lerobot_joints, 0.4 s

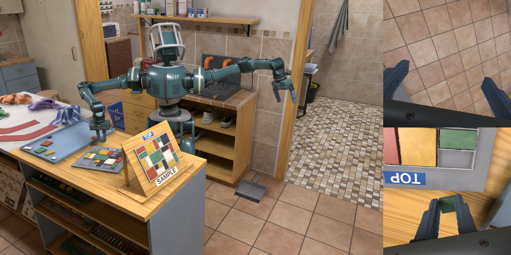R joints 72 74 -79 109 -96 86 32, 407 -365 922, 0 0 -100, 6 -100 0, 23. L joints -23 116 25 57 94 -88 -82, 417 693 1183, 13 34 -93, 85 45 28, 110. Torso joints 405. Base. Camera 1945 214 1756, -90 -2 -44, -3 100 0
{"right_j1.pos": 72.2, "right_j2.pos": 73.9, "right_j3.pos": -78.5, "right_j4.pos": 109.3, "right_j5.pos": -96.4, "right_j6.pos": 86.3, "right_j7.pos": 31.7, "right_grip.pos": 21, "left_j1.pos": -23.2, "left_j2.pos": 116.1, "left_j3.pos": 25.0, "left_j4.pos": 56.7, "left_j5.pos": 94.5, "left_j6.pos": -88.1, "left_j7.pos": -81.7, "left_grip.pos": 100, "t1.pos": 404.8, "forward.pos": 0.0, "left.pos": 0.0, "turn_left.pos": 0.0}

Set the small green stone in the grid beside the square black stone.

{"right_j1.pos": 73.7, "right_j2.pos": 56.8, "right_j3.pos": -77.7, "right_j4.pos": 98.8, "right_j5.pos": -99.0, "right_j6.pos": 89.6, "right_j7.pos": 46.8, "right_grip.pos": 16, "left_j1.pos": -23.1, "left_j2.pos": 116.1, "left_j3.pos": 25.0, "left_j4.pos": 56.7, "left_j5.pos": 94.5, "left_j6.pos": -88.2, "left_j7.pos": -81.7, "left_grip.pos": 100, "t1.pos": 404.6, "forward.pos": -0.1, "left.pos": 0.0, "turn_left.pos": 0.0}
